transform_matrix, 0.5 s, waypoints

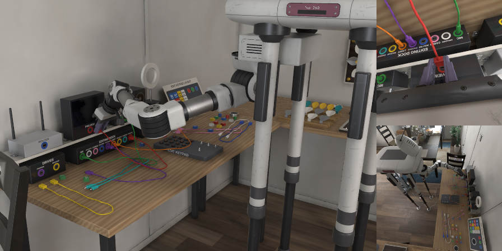R 850 128 141, 57 -1 -82, 0 100 -1, 19. Base. Camera -345 1243 665, 53 -79 -30, -83 -56 1
matrix: -0.822 0.000 0.569 0.850 -0.004 1.000 -0.006 0.128 -0.569 -0.007 -0.822 0.141; gripper: 0.019
base: 0.000 0.000 0.000

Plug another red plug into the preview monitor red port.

matrix: -0.822 0.001 0.569 0.873 -0.004 1.000 -0.006 0.129 -0.569 -0.007 -0.822 0.139; gripper: 0.000
